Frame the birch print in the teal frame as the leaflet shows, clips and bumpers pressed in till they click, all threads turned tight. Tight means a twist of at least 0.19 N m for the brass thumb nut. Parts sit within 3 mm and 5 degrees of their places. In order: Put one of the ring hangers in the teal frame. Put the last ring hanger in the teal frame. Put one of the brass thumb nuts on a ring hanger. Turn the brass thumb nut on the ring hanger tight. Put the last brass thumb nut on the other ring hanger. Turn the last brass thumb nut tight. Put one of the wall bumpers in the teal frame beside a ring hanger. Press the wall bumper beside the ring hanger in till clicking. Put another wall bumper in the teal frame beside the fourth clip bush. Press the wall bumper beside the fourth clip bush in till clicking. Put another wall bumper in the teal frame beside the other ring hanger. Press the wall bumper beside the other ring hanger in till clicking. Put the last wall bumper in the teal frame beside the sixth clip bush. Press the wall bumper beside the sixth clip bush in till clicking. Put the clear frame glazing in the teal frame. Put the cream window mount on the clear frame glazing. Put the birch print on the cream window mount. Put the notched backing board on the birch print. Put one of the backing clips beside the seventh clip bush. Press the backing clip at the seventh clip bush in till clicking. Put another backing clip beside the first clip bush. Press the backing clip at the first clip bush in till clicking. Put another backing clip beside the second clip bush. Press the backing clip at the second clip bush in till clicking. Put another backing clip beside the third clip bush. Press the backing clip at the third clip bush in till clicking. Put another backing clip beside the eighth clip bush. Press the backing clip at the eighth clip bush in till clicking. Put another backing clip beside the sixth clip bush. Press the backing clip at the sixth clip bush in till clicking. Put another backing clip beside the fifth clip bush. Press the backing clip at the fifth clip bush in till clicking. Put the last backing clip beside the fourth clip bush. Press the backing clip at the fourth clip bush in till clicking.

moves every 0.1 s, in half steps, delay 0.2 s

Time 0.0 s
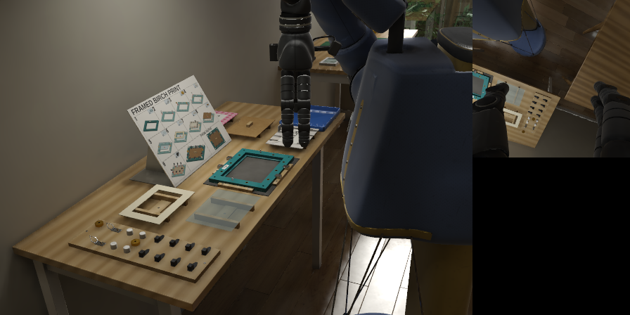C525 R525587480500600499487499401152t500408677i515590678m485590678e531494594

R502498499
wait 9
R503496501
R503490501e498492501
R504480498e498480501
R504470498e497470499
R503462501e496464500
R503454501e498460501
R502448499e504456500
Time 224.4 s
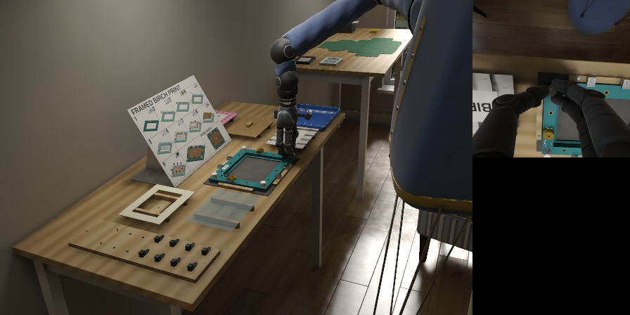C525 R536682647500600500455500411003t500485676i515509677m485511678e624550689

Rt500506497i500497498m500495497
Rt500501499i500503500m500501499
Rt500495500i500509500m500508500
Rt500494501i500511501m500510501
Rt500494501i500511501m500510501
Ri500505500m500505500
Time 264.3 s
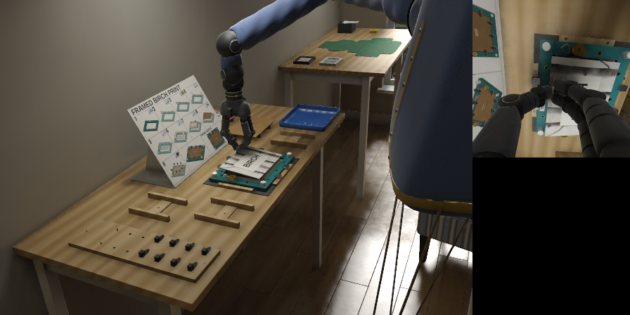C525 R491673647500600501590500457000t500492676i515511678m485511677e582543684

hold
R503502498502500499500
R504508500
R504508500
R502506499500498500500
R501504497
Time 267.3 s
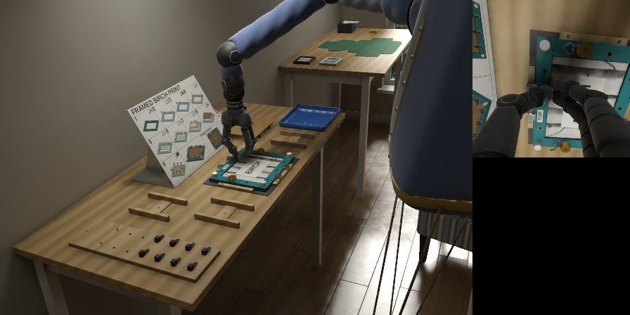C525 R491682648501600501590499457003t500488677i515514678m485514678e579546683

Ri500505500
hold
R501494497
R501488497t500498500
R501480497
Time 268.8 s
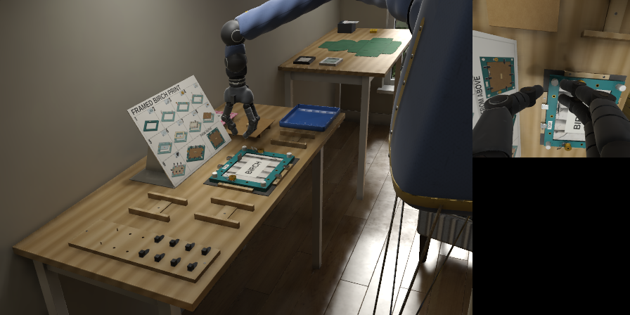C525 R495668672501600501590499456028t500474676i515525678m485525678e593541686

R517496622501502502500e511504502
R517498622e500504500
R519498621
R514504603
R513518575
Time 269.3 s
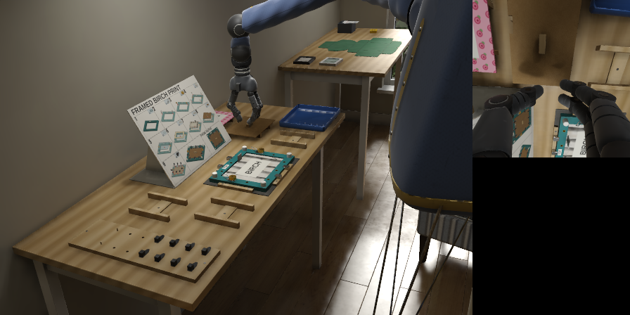C525 R500669707500600499590499456028t500474676i515525678m485525678e599542687

R508526542
R504522517
R500512500
hold
hold
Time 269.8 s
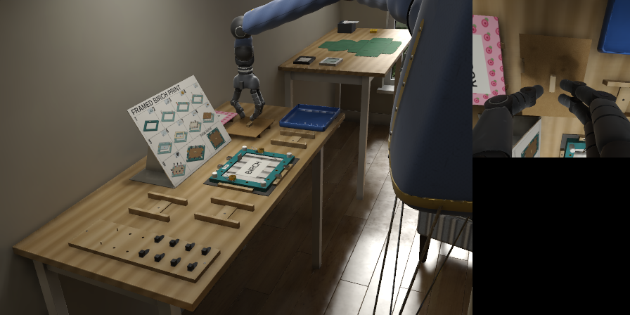C525 R502674725500600500590499456028t500474676i515525678m485525678e596545687

hold
R502496499500502500500
hold
hold
R505508497
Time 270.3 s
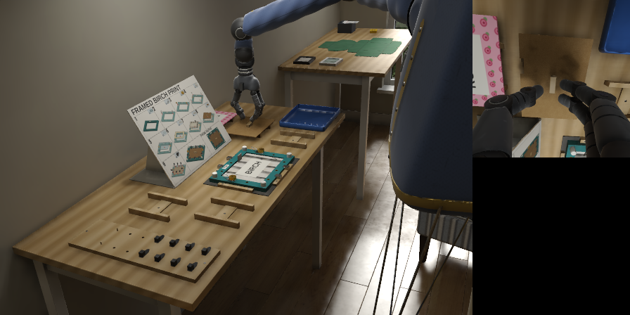C525 R502674725500600500589500455028t500474676i515525678m485525678e596545687

R506518498
R506520498
R503516498
R502512496
R502506496
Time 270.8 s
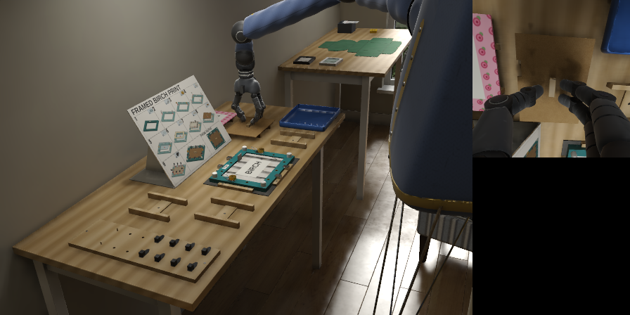C525 R503678726501600500589500455028t500474676i515525678m485525678e595546687

R502502496
hold
hold
Rt500505500i500495500m500494500
hold
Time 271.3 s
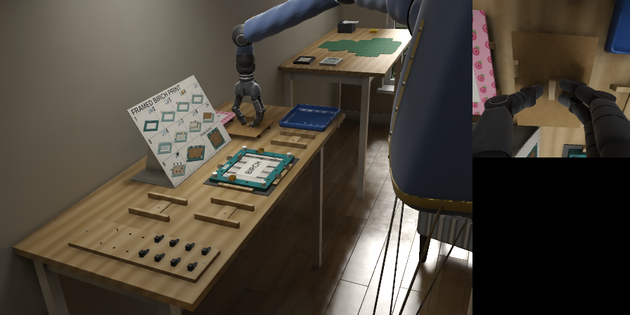C525 R503681726500600500589500455028t500474676i515525678m485525678e595548687

Rt500505500i500495500m500494500
Rt500505500i500495500m500494500
Rt500505500i500495500m500494500
Rt500505500i500495500m500494500
Rt500505500i500495500m500499499
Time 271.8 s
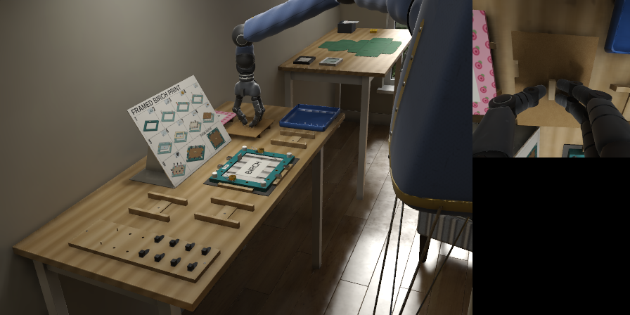C525 R503680726500600500589500455015t500480677i515518678m485518679e595548687

Rt500501500i500499500m500498499
Rt500508497i500494498m500492497
Rt500514494i500488495m500486495
Rt500519491i500485493m500483493
hold
R503494498i500485494
R502490499m500484494
R501486497
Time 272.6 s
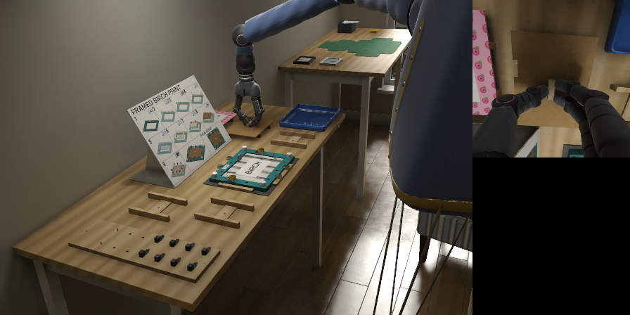C525 R503681726500600500589500455008t500484676i515515678m485515678e595548687

R501480494
R507468488e503488501
R514448477e518482502
R523444459e540486507
R535454437e549492506
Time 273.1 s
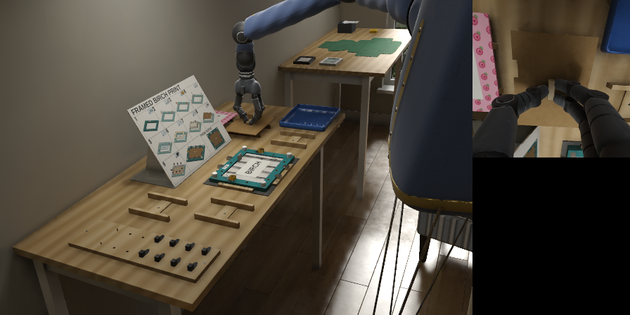C525 R504677725500600500589500455008t500484676i515515678m485514678e597546687

R545472419e556498506
R546486409e556506506
R543494405e547508503
R541498402e539508501
R537498400e537512502
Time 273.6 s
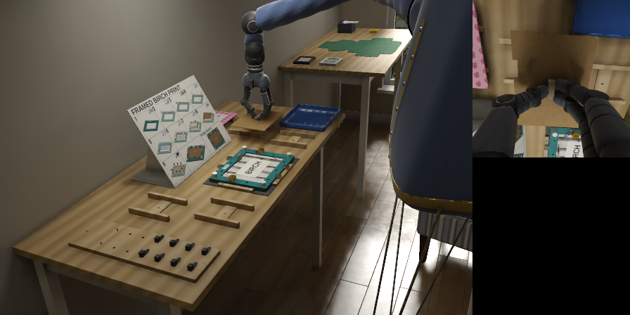C525 R513667707500600501589501455008t500484676i515515678m485514678e613544689

R532496398e523506499
R528498396e512502500
R520496394e506504501
R511496395e491502501
R501498395e471498500
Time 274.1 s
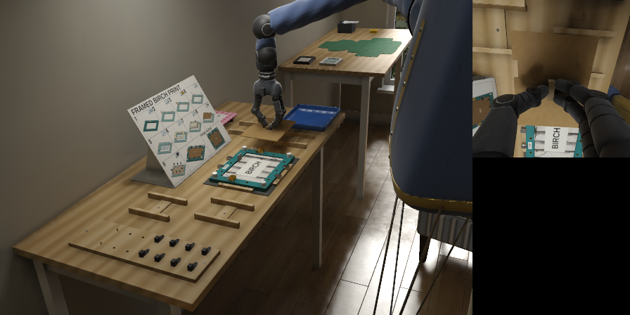C525 R522668681500600501589501455008t500484676i515515678m485514678e623545689

R488498396e458494501
R477498398e438492497
R465498401e426492496
R453496409e416492492
R443498420e409492488
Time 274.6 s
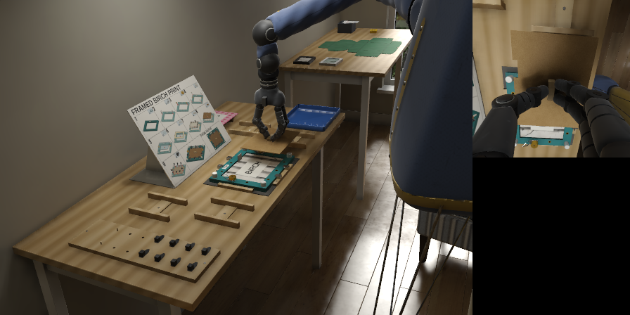C525 R520668653500600501589500455008t500484676i515515678m485514678e613544689

R442506433e412494485
R451516451e426498486
R466524470e450508489
R483526485
R497516495
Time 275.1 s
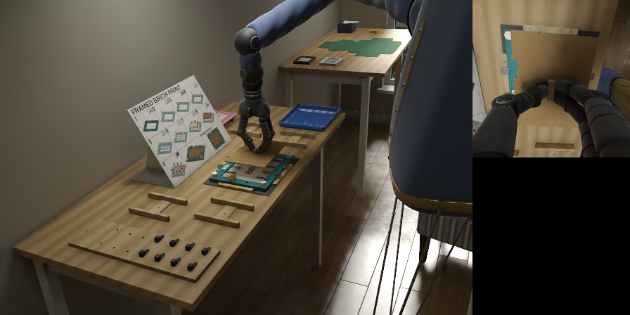C525 R506670633501600500589500455008t500484676i515515678m485514678e589541685

R502506499
hold
hold
hold
R501506497
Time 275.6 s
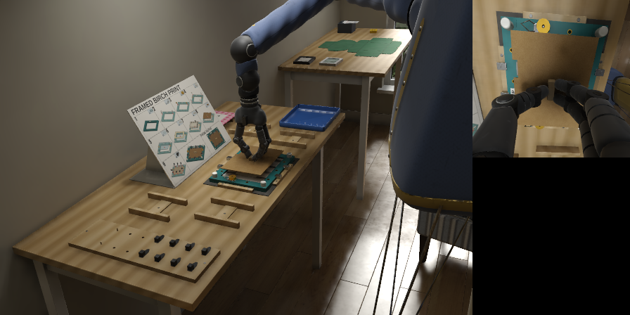C525 R503675632500600500589500455008t500484676i515515678m485514678e585543685

R501516497
R501520497
R501516497
R502510496498500501500
R502506496
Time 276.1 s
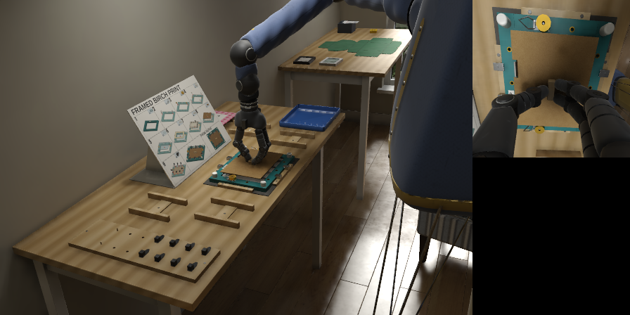C525 R503679632500600500589500455008t500484676i515515678m485514678e584545684

R503504498
R502502499
R501502497
hold
R501500497
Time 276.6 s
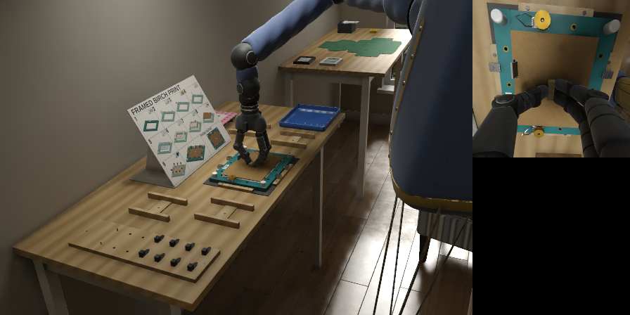C525 R503681632500600499589500455008t500484676i515515678m485514678e584546684

R501500497
R502500496
hold
R502500499
R502500499
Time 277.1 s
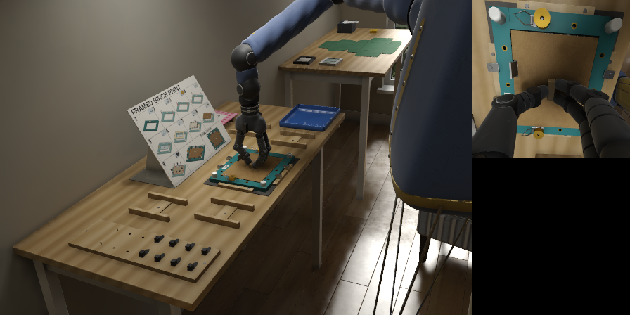C525 R503682631500600499589500455008t500484676i515515678m485514678e584547684

R501500497
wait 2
R501494497
R502488499502500499500
R502484499
R501484497
R502486496
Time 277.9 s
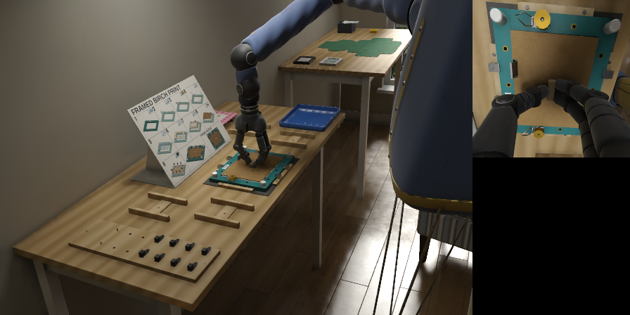C525 R503681632500600499589499455008t500484676i515515678m485514678e584546684

R502488496
hold
hold
hold
R501504497
R502510499e493502497
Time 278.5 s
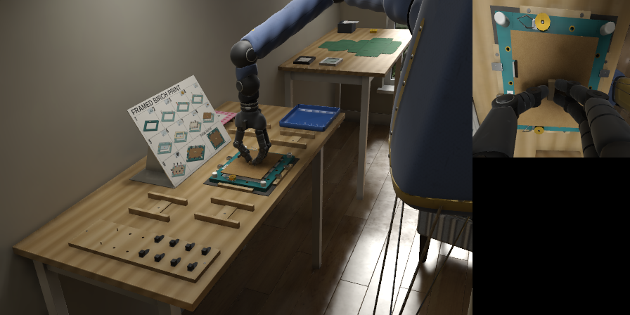C525 R503679631500600499589499455008t500484676i515515678m485514678e584546684

R502508499
R502504499
R502500499
R501500497
R500500496
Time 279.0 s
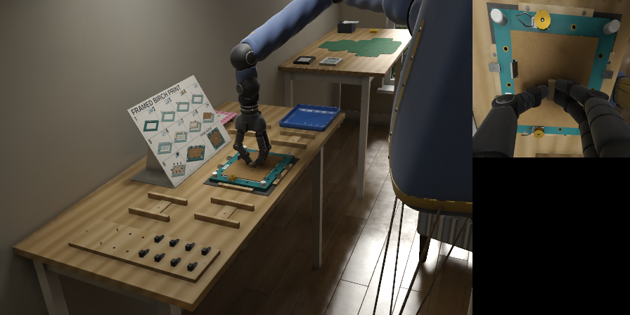C525 R503681632500600499589499455008t500484676i515515678m485514678e583546684

hold
R502498496
R503500498
R503500498499500498500
R502500499
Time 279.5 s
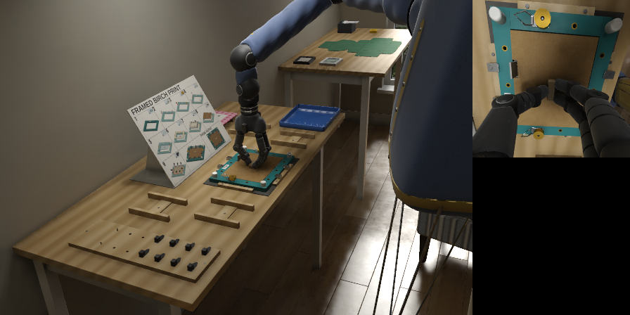C525 R503682631500600499589499455008t500484676i515515678m485514678e583546684

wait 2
Rt500514494i500488495m500488495
Rt500505499i500496499m500496499
Rt500499500i500501500m500501500
Rt500498500i500502500m500502500
Rt500497500i500503500m500503500
Rt500496500i500504500m500504500
Rt500495500
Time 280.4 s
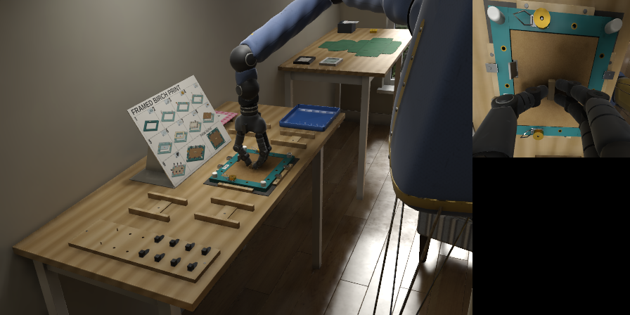C525 R503682631501600499589499455012t500483676i515517678m485517679e583546684

Rt500495500m500503500
Ri500502500m500503500
Rt500497501
R501498497
R501492497
R501486497m500499500
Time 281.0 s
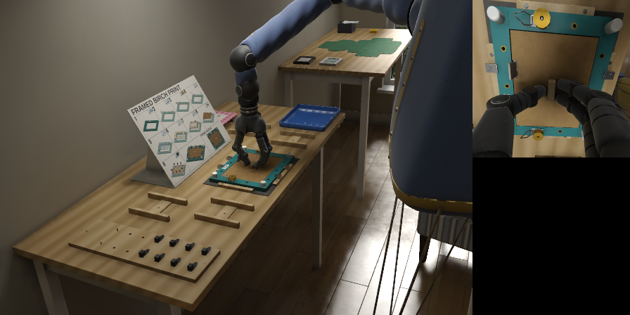C525 R503682631501600499589498455020t500478676i515521678m485521678e583546684

R501478497t500501500m500500499
R500468496m500500499
R493452485m500501500
R482444469500504500500m500500501
R464458440502510499500e443482482
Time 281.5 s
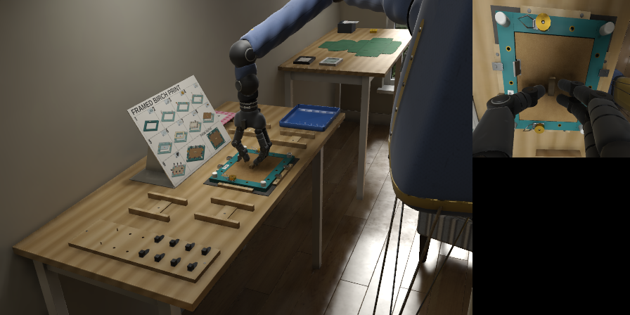C525 R503677631501600499589499455021t500478676i515521678m485521678e584545684

R445480414502514499500m500499500e406488468
R435494399502516499500e389498457
R433498396500516500500e390500452
R434498395500516500500
R434496395501516502500
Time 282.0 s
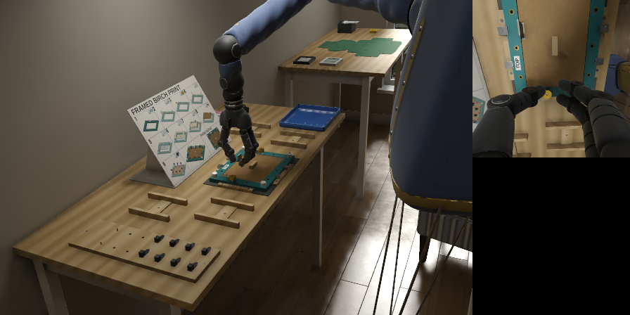C525 R489670611501600500584499445021t500478676i515521678m485521678e565541678

R433498393501516502500e400512438
R432496394498516501500e404508433
R432496394498518501500e409510430
R430494393501518502500e408510424
R435502392501516502500e413514421
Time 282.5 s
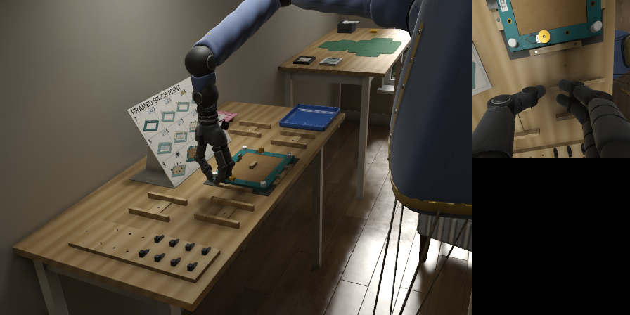C525 R470670583501600500574499433021t500478676i515521678m485521678e536542660

R431496393499516503500
R434500395500516500500
R430496395501516502500
R432502394501518502500e430518407
R434508395499518503500e435512404
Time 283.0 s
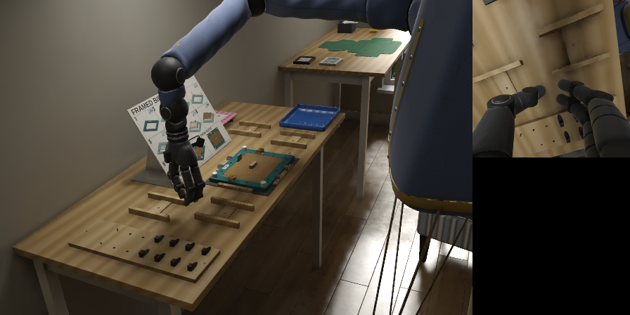C525 R451670554501600500562499422021t500478676i515521678m485521678e511545637

R439522402499514503500
R445534414499512503500e448504405
R466534443501510502500
R482516471
R495506492
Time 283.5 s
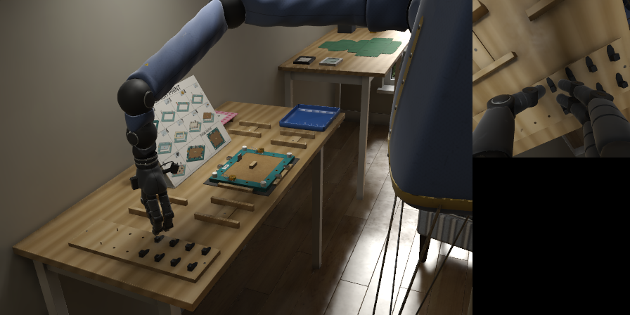C525 R434676528501600500551500414021t500478676i515521678m485521678e494548610

R501500497
hold
hold
R501508497
R499518498
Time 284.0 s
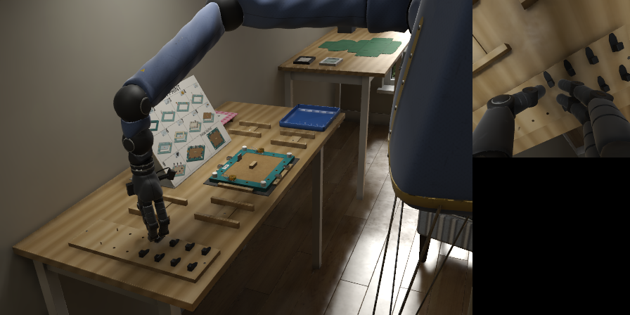C525 R432678526500600500549500413021t500478676i515521678m485521678e492549605

R500520500
R502516499498498501500
R502512499
R502506499500500500500
hold
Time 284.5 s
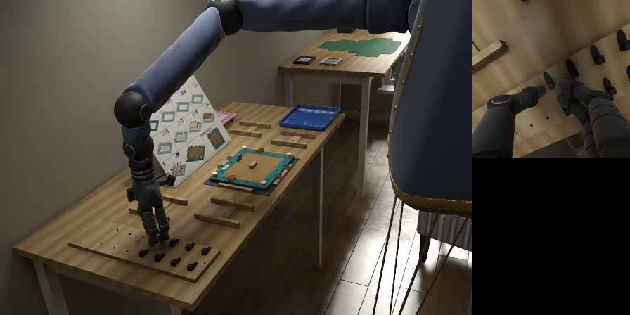C525 R432683526500600500550500414021t500478676i515521678m485521678e492552605

R502500496
hold
hold
Rt500504500i500495500m500495500
hold
Rt500504500i500495500m500495500
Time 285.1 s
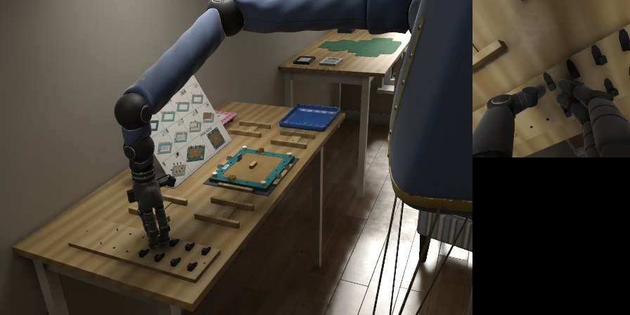C525 R432683527500600500550500413021t500478676i515521678m485521678e492552605

Rt500504500i500495500m500495500
Rt500504500i500495500m500495500
Rt500504500i500495500m500495500
Rt500504500i500494500m500495500
Rt500499500i500499500m500495500
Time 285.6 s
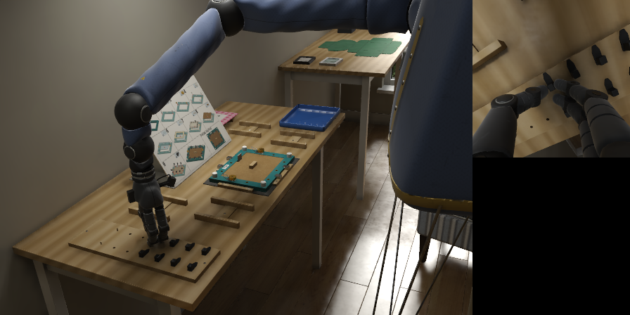C525 R432683527500600500550500413007t500483676i515514678m485513678e492552605

Rt500502499i500497499m500499499
Rt500505498i500496498m500498498
Rt500506498i500495498m500498498
R502498499
R502494499
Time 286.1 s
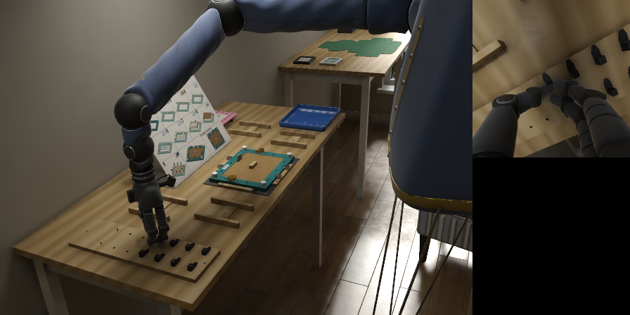C525 R432683526500600500550500413003t500485676i515512678m485508677e492552605

R502490499i500494498
R501482497
R501474497
R507460503
R516440514
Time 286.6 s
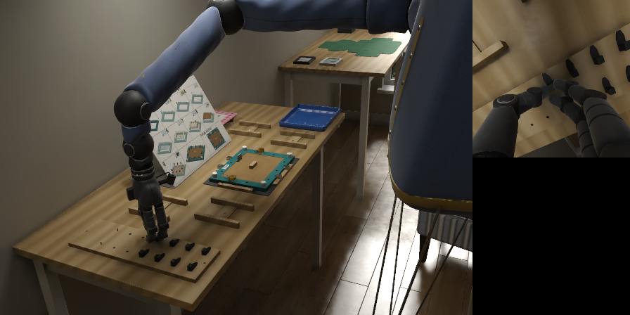C525 R432681526500600500550500413001t500486676i515513678m485507676e492551605

R532438534e522460545
R552458562e535468565
R571480580e549486587
R578492590e559492598
R580498594
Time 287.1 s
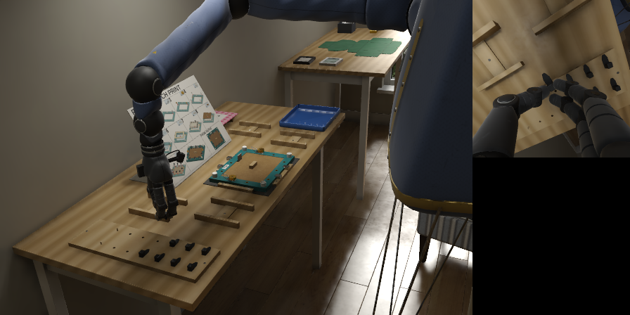C525 R440669537499600500550500413001t500486676i515513678m485507676e497542616

R581500593
R583500592
R581496593502498499500e580496587
R581498593e586494585
R581496593e589494583
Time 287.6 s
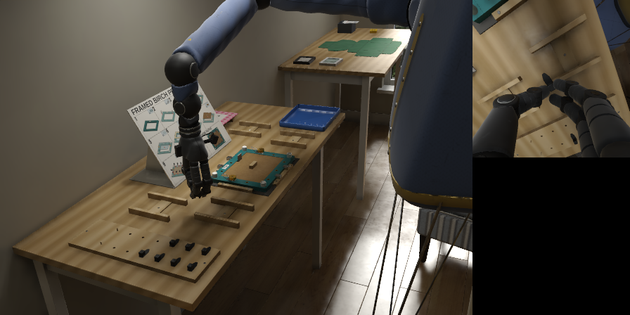C525 R462669563499600500550500414001t500486676i515513678m485507676e516541643

R581494593e593494578
R581498593e602498577
R579508589e601506568
R570508583e598508560
R556520564e576514544
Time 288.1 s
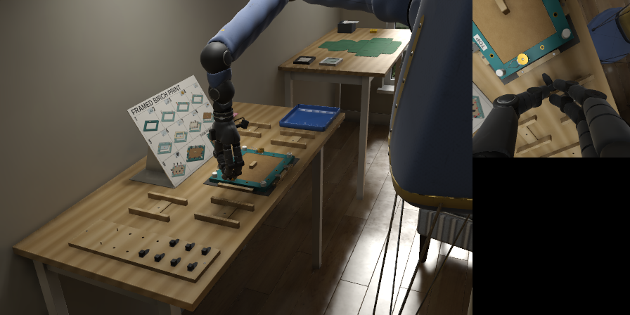C525 R485669589499600500551500414001t500486676i515513678m485507676e542539665

R537538538e545526526
R518538517e519524511
R506528506e504518502
R502512499500500500500e504508502
R502502496
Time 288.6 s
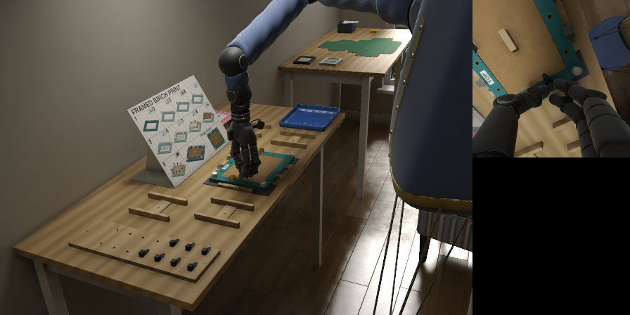C525 R496677602500600500551500414001t500486676i515513678m485507676e559543675

hold
hold
hold
R500500496
R498502494
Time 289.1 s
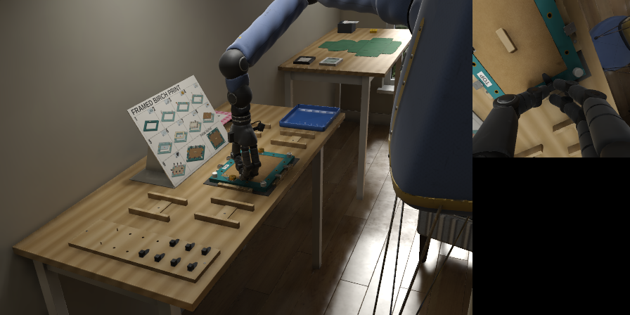C525 R496678602500600500551500414001t500486676i515513678m485507676e559544675

R501504494502502499500
R502504496
R501502497500500500500
R501502497
R502502499
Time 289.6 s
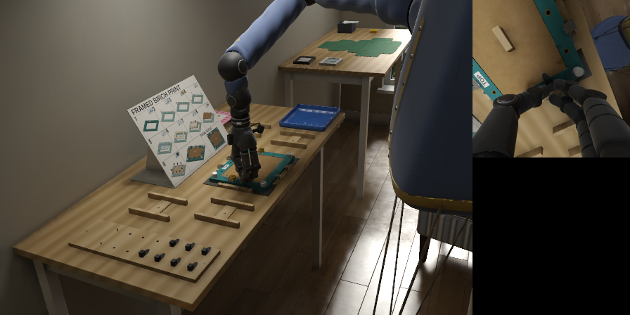C525 R495680602501600500550500414001t500486676i515513678m485507676e557545674

R502504499
R501504497
R502502496
R502500496
R501500497
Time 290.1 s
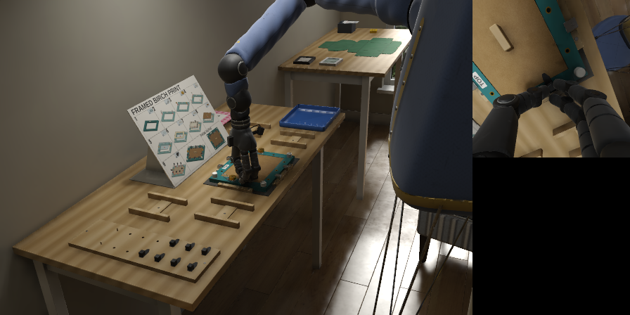C525 R495682602500600500550500414001t500486676i515513678m485507676e557546674

R501500497
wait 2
Rt500498499i500499500
Ri500499500
Rt500497499i500499500
Rt500497500
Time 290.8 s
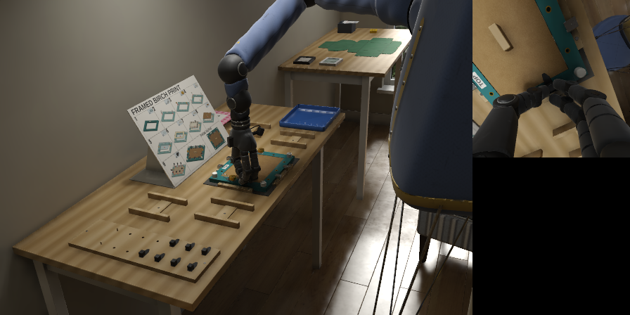C525 R495682602500600500550500414002t500485676i515512678m485507676e557546674

Rt500496500
R502498499i500501500
Rt500498501i500501500
Rt500500501i500500499
Ri500499500
